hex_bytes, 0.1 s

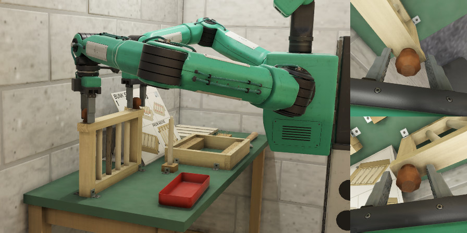R -131 232 1716, 0 100 0, -60 0 -80, 56. L -249 233 1407, 0 100 1, 43 1 -90, 56. Camera 475, 1 16 99, 100 -3 0

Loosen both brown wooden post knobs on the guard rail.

8018008007FD7F3ADD7DF8008008007FF7FBADB7E8
